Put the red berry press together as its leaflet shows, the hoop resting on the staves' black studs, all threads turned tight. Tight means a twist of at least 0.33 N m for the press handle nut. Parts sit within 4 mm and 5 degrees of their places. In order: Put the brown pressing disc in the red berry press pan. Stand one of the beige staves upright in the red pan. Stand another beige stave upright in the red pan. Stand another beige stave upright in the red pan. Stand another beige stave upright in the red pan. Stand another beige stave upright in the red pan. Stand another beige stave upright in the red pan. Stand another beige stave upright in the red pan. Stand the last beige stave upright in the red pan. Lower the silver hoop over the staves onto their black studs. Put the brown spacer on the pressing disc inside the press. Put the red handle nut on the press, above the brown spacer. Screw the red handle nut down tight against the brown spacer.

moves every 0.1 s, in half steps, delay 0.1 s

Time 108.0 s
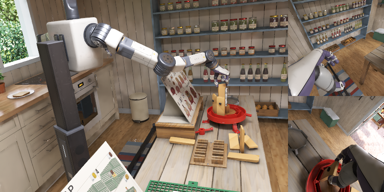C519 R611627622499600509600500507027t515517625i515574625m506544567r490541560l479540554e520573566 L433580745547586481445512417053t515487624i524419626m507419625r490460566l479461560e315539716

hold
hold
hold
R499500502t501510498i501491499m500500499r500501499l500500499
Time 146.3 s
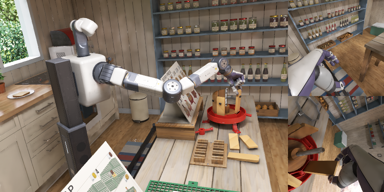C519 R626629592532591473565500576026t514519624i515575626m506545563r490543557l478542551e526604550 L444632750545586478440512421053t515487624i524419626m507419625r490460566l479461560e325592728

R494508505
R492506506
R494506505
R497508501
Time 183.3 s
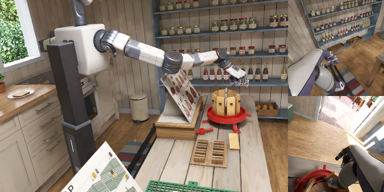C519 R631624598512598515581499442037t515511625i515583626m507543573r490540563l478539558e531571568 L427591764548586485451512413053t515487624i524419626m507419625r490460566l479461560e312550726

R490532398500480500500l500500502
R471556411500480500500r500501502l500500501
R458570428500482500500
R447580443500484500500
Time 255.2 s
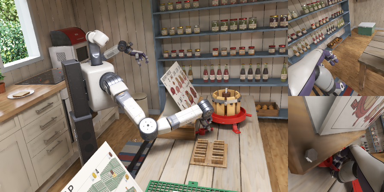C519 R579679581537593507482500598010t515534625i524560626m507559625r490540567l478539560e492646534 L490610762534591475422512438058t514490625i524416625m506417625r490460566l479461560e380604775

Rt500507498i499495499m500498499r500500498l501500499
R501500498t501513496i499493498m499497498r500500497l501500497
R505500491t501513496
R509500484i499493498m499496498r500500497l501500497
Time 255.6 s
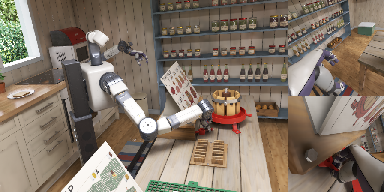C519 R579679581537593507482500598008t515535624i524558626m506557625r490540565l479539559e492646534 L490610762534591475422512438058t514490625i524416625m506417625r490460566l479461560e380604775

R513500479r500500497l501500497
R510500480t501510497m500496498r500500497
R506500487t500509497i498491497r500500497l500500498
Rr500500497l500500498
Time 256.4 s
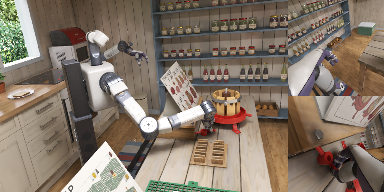C519 R581679577537593507482500598007t516536624i524559626m506557624r491540558l479539553e493645534 L490610762534591475422512438058t514490625i524416625m506417625r490460566l478461560e380604775

Rt500499500i500501500m500501500r500499501
Rt500497500i499503500m500503500
Rt500495500i500505500m500505500
Rt500486500i500513499m500513500r500500502l500500502
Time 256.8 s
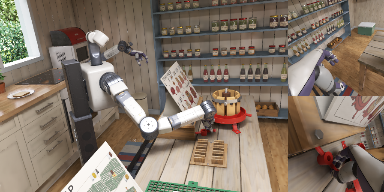C519 R581679577537593507482500598010t516534624i524561626m506558624r491540559l479539554e493645534 L490610762534591475422512438058t514490625i524416625m506417625r490460566l479461560e380604775

Rt500489500i500510499l501499503
Rm500508501r500500505
Rt499498500i500501500r500501504l500500502
Rl500500502
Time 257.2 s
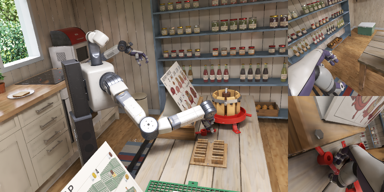C519 R581679577537593507482500598034t516522624i523572625m506571625r491539563l479538556e493645534 L490610762534591475422512438058t514490625i524416625m506417625r490460566l479461560e380604775

R500496500r499500502
R496480499r499500502l500500502
R490460499t500494500i500506500m500506500
R484452499498504508500t500490500i500509500m500510500
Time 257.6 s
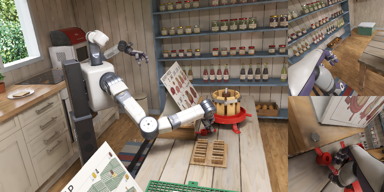C519 R580676577537593507482500598035t515522624i524572625m506572625r490540566l479539559e493644533 L490610762534591475422512438058t514490625i524416625m506417625r490460566l478461560e380604775

R479454500496506518500
R479466500496510526500
R481480500496512532500
R481488500495512534500i500501500
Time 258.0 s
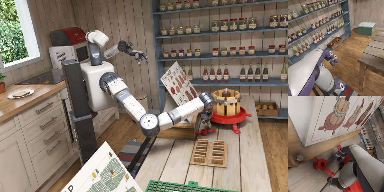C519 R576668577524597503487500599053t515512624i524581625m506581625r490540566l478539559e495639531 L490610762534591475422512438058t514490625i524416625m506417625r490460566l479461560e380604775

R483490501498512533500
R485492501498510527500
R489494501500508519500
R494498500501504511500
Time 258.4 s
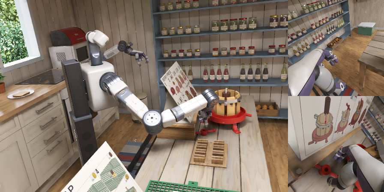C519 R571666577503600500495500600054t515512624i524581625m506581625r490540566l478539559e499637533 L490610762534591475422512438058t514490625i524416625m506417625r490460566l479461560e380604775

R498500499
hold
hold
R500514500500498500500
R500528500500494500500
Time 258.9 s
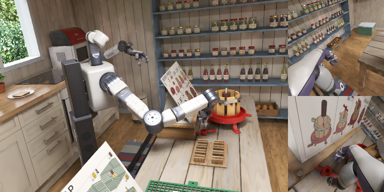C519 R571666577500600500496500600054t515512624i524581625m506581625r490540566l478539559e500636533 L490610762534591475422512438058t514490625i524416625m506417625r490460566l479461560e380604775

R501538498500492500500
R501538498500494500500
R499536497500494500500
R498534499500494500500t500506500i500495500m500495500
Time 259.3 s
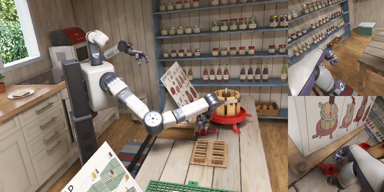C519 R571673576500600500492500600054t515512624i524581625m506581625r490540566l478539559e499639535 L490610762534591475422512438058t514490625i524416625m506417625r490460566l479461560e380604775

R500528500
R500522500i500495500m500495500
R500512500t500504500i500495500m500495500
Rt500503500i500495500m500495500
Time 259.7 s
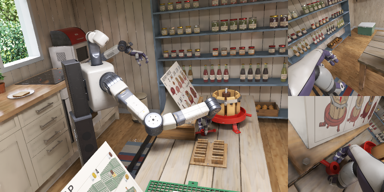C519 R571679576500600500489500599044t515517624i524576625m506577625r490540566l478539559e499641536 L490610762534591475422512438058t514490625i524416625m506417625r490460566l479461560e380604775

R500500500t500503500i500495500m500495500
Rt500503500i500495500m500495500
R500502500t500504500i500495500m500495500
Rt500504500i500495500m500495500
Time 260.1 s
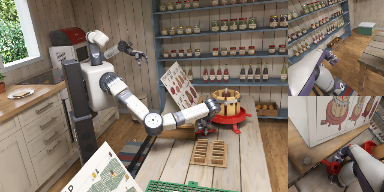C519 R571680576500600500489500599036t515520624i524571625m506571625r490540566l478539559e499641536 L490610762534591475422512438058t514490625i524416625m506417625r490460566l479461560e380604775

Rt500504500i500500499m501500500
R501502498i500498499m500498499
Rt501512498i499495499m500494498r500500497l501501498
Rt502518495i499490498m499490496
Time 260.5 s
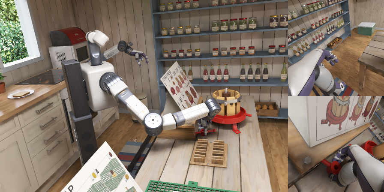C519 R571680576500600500489500599031t515523624i524569625m506569625r490540566l478539559e499641536 L490610762534591475422512438058t514490625i524416625m506417625r490460566l479461560e380604775

Rt502519495i499490498r500500497l501501497
Rt502520494i499489497m500489496r500500497
Rm500490497l500500498
R506496495r500500497l500500498
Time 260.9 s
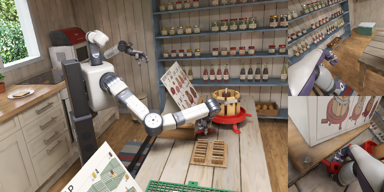C519 R571680576500600500489500599028t515524624i524567625m506567625r490540562l479540556e499641536 L490610762534591475422512438058t514490625i524416625m506417625r490460566l479461560e380604775

R514494488t501517496i498491498m500492497l500500498
R527494475t501513497i498492499m500493498r500501497l500501498
R536492467t501516496i498491498m500492497r500501497l500501498
R533476469499506497500t501518496i499490498m500491497l500501498
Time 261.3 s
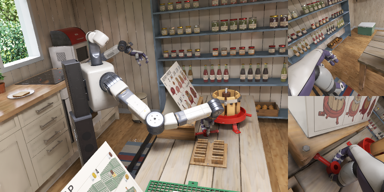C519 R575679573500600500489500599029t515524624i524568626m506567625r490541559l478540553e501640537 L490610762534591475422512438058t514490625i524416625m506417625r490460566l479461560e380604775

R526456471498512499500t501520495i499489497m500490497r500501498l500501498
R519434466500522500500
R517424461500528500500r500501499
R515424459498532499500t502520495m499490496r500501499
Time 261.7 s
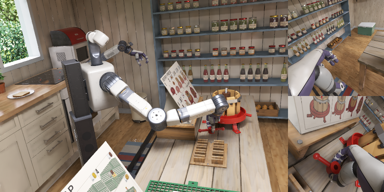C519 R580670566500600500501500600028t515524624i524567626m507567626r490542557l478542551e505635538 L490610762534591475422512438058t514490625i524416625m506417625r490460566l479461560e380604775

R514430462500530500500
R512442470501526498500
R509456478501520498500
R504476487
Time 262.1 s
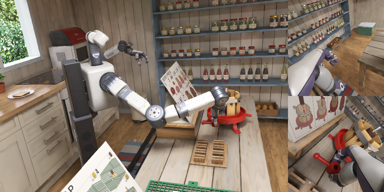C519 R583657558500600500521500598028t515524624i524567626m506567625r490542556l478542551e504629533 L490610762534591475422512438058t514490625i524416625m506417625r490460566l479461560e380604775

R502490494500504500500
hold
hold
hold
R499492502e499486497 L500492500e500492500
